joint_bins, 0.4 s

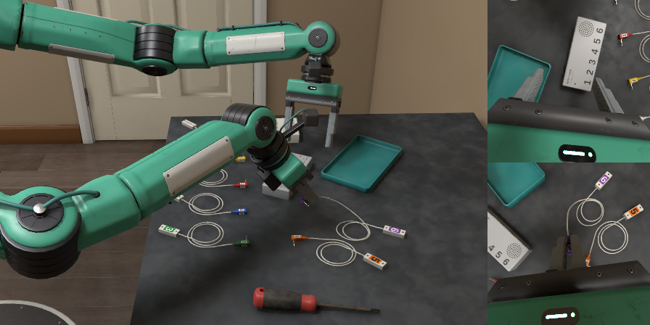R joints 73 3 -74 60 -128 63 21, 796 95 72, 49 27 -82, 57 -82 7, 8. L joints 68 24 -38 42 72 -100 87, 780 290 77, -6 -46 -89, -98 21 -4, 80. Torso joints 577. Camera 832 -813 739, -14 82 -55, 99 16 -1

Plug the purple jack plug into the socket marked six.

128 128 128 128 128 128 128 1 124 131 128 134 129 123 125 186 128
